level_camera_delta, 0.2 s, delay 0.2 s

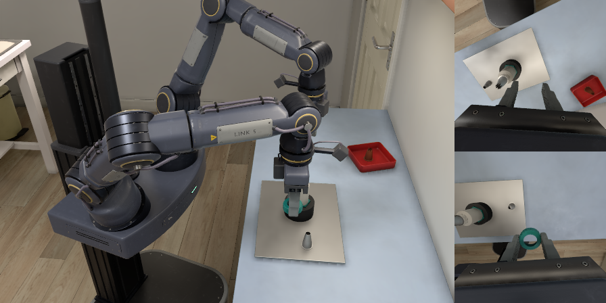R 124 634 724, 0 100 0, -9 0 -100, 40. L 198 633 994, 0 100 -1, 57 0 82, 46. Base. Camera 843, -2 56 83, 100 3 0

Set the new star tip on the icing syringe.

R525503596500475500490 L529505598501506500500 B500500500
